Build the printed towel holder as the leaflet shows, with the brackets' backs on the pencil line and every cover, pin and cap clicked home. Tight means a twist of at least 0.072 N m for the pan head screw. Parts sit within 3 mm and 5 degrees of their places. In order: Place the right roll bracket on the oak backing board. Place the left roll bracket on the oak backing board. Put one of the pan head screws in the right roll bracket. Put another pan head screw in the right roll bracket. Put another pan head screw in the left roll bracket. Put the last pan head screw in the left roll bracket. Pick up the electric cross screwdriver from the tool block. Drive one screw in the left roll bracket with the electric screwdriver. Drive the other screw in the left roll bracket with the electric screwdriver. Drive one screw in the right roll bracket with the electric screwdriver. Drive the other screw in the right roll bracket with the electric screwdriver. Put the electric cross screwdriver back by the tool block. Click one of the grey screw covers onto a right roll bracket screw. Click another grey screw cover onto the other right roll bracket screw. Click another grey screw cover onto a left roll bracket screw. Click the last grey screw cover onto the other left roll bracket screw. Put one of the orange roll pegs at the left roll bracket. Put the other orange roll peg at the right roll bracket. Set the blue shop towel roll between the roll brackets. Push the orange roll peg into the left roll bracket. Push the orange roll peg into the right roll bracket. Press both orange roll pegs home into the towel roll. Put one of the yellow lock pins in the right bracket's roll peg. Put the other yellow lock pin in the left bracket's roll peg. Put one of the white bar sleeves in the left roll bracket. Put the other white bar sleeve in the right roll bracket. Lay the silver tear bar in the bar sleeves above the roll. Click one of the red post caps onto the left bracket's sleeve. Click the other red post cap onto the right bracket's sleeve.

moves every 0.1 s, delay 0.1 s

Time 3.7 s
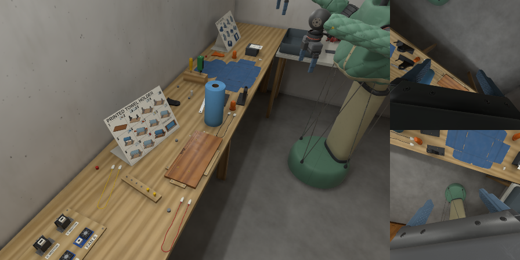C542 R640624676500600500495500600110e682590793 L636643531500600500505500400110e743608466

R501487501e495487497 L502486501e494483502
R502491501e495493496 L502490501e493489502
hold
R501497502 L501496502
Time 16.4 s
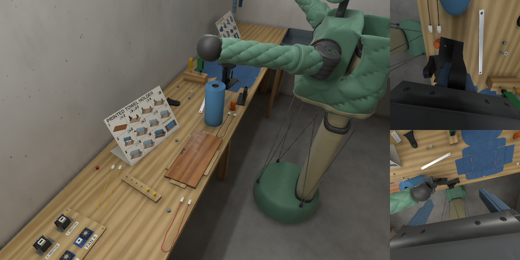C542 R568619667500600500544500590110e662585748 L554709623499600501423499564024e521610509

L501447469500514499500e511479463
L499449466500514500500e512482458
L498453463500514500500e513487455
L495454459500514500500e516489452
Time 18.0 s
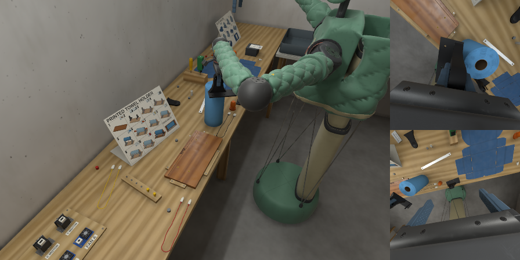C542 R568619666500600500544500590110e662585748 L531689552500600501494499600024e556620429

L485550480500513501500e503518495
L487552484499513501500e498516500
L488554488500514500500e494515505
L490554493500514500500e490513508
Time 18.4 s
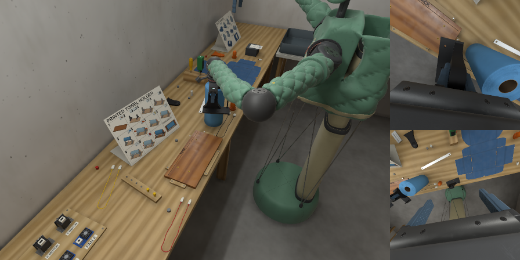C542 R568619666500600500544500590110e662586748 L525712545500600500514500599024e558627426

L491554496500514501500e486510513
L493555499500514501500e482512519
L494552501500513500500e481512520
L496545502500511500500e481510521
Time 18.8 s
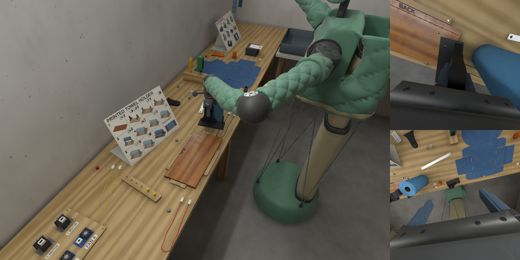C542 R568619666500600500544500590110e662586748 L521735544500600500534500594024e553632431

L497536503500509500500e484512517
L499524503500506501500e488514512
L501516502500504501500e493514510
L501505501e495509507
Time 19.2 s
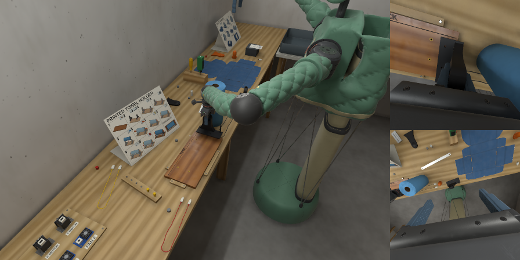C542 R568619666500600500544500590110e662586748 L519748544499600500543500590024e550637434

L501500501
L501498501500500500500
hold
hold
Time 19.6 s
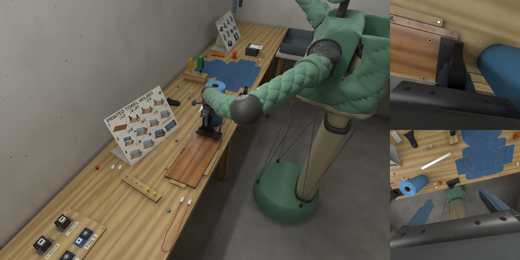C542 R568619666500600500544500590110e662585748 L519748545500600500543500590024e550638434

hold
hold
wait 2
L498499491
L493501483
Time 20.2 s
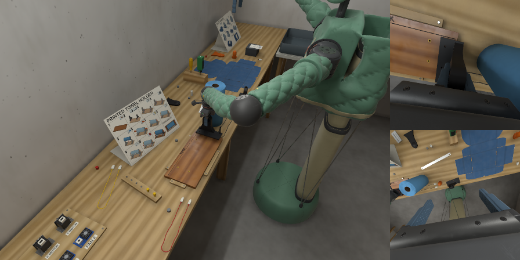C542 R568619666500600500544500590110e662585748 L519748544499600500543500590024e550638433

L491502478
L491502479499500499500
L493502482
L496502489
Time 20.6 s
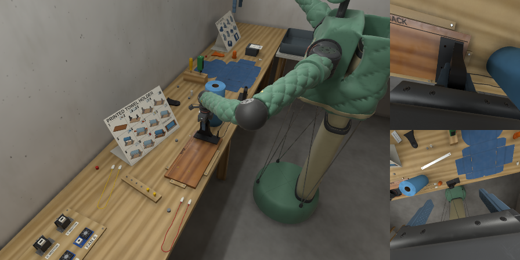C542 R568619666500600500544500590110e662585748 L515750535501600500543500590024e555639429

L498503495
L500504498
L501503500
L502501500
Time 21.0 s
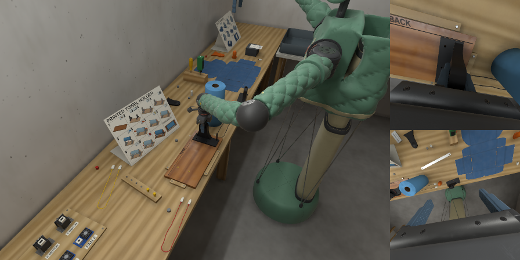C542 R568619666500600500544500590110e662585748 L514753533501600500543500590024e555640428

L502499500
L502499500500500500518
hold
hold
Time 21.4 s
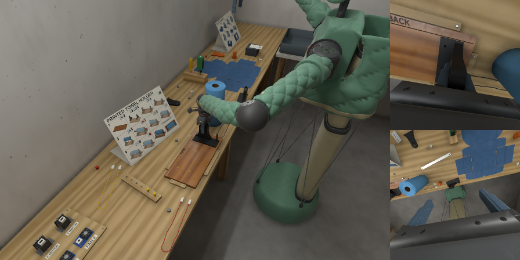C542 R568619666500600500544500590110e662585748 L514753533500600500543500590040e555640428

hold
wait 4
L502498501
L502497502
hold
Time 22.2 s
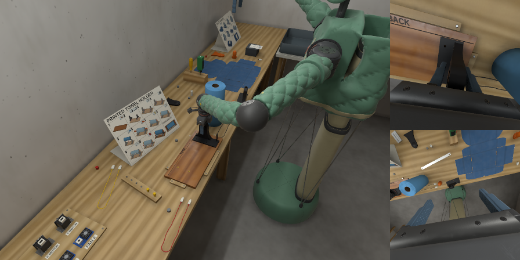C542 R568619666500600500544500590110e662585748 L514753533501600500543500590042e555640429

L502498501
hold
L502496500
L501485500e497495503
L501471500e500491500
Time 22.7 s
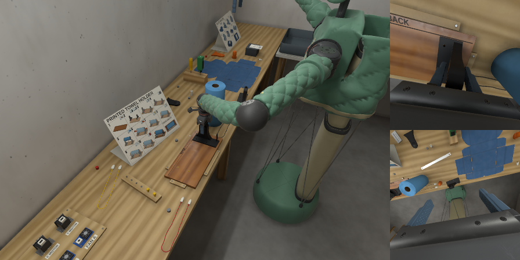C542 R568619666500600500544500590110e662585748 L514752534501600500543500590042e555639428

L501457500e505490493
L503448501500501501500e508489493
L508444505500505500500
L513445509500510500518
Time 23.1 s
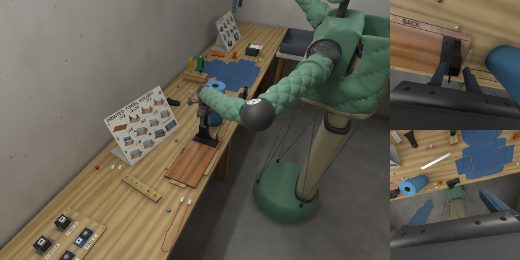C542 R568619666500600500544500590110e662586748 L515734534500600500544500590042e560634423

L517448513500513500500
L520451517500514500500
L525453522499515500500e490487510
L528456526499516500500e485483515
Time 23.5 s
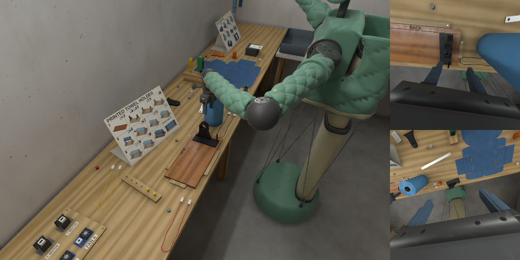C542 R568619666500600500544500590110e662586748 L522713540500600500560500580060e561630423

L531462530500516500500e482483519
L533467533500516499500
L536474536500515499500
L536480539500515500500
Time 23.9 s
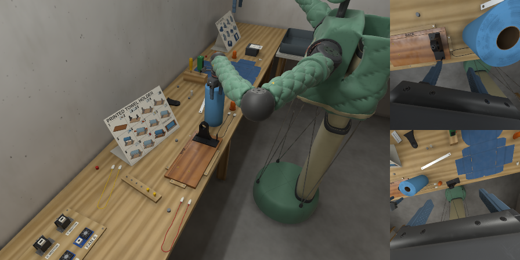C542 R568619666500600500544500590110e662586748 L534698552500600500577500563060e554624431

L537488541500515500500e468484541
L537494542500515499500e467482545
L536499542500515500500
L537503543500515500500
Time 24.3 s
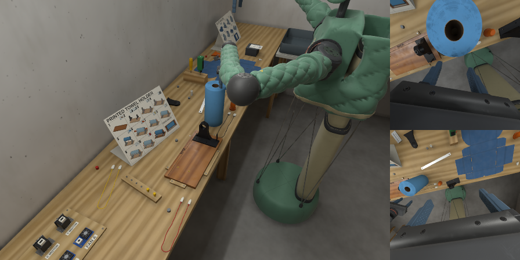C542 R568619666500600500544500590110e662586748 L549694569500600500589500545060e541617448

L537507544500515500500
L535510544501515500500e469496562
L533514542501515499500e473499563
L533517542500515499500e474503565
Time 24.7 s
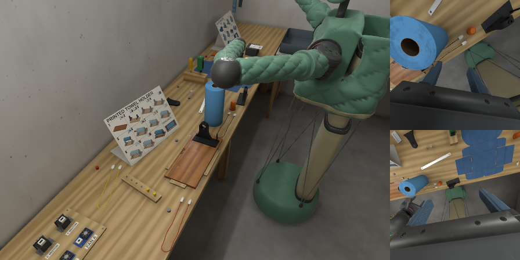C542 R568619666500600500544500590110e662585748 L563698587499600500597501525060e529615473

L533520543500515500500e476509567
L531522542501515500500e481512567
L529524541501515500500
L528526540500515500500
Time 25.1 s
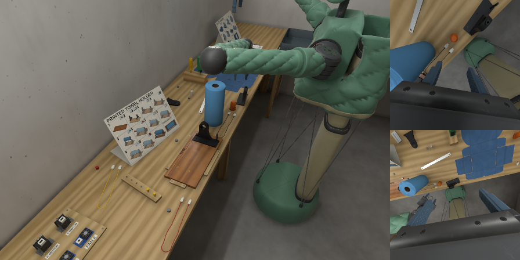C542 R568619666500600500544500590110e662585748 L576707605500600500600500503060e521618502

L527528539500516500500
L525530539501515500500e495521560
L522531537501515500500
L519531534501514500500
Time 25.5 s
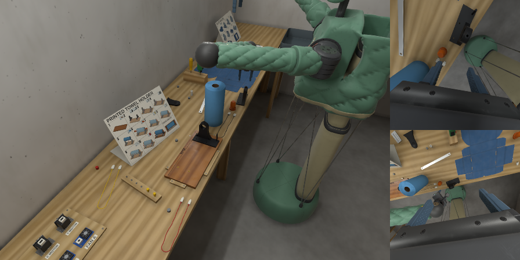C542 R568619667500600500544500590110e662585748 L587720622500600500598500481060e518626528

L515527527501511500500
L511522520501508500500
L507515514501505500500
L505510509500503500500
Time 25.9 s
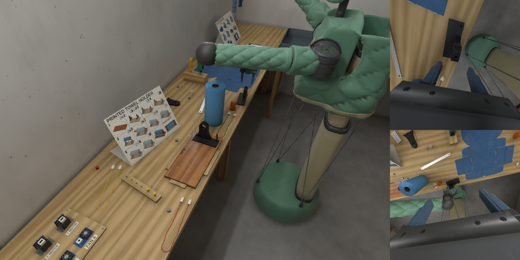C542 R568619667500600500544500590110e662585748 L592731633500600500594500466060e519634542

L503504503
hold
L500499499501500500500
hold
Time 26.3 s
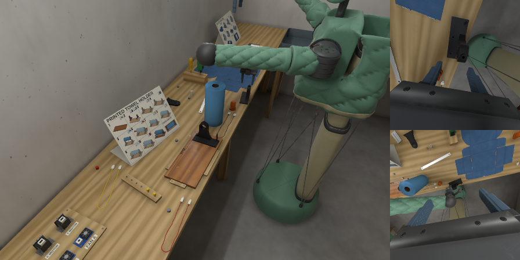C542 R568619666500600500544500590110e662585748 L593733635500600500594500465060e520635544

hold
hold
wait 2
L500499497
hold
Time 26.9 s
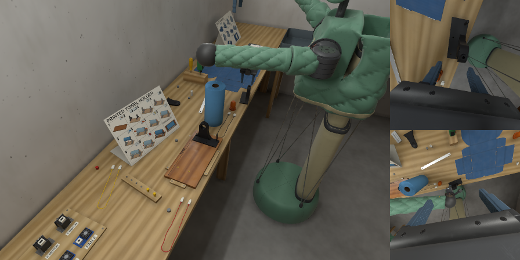C542 R568619667500600500544500590110e662585748 L593733635500600500594500465060e520635543

hold
hold
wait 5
L508506503500498500500
L515514508500496500500
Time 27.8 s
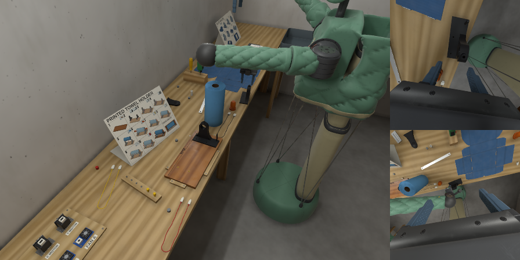C542 R568619666500600500544500590110e662585748 L594734635500600500594500466060e520636544

L517522509500496500500
L513526507500497500500
L508530503
L502530500
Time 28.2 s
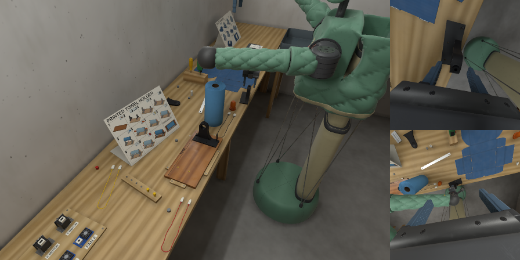C542 R568619667500600500544500590110e662585748 L599745639500600499595500470060e521645552

L501528498
L501525498
L501518499
L501512499
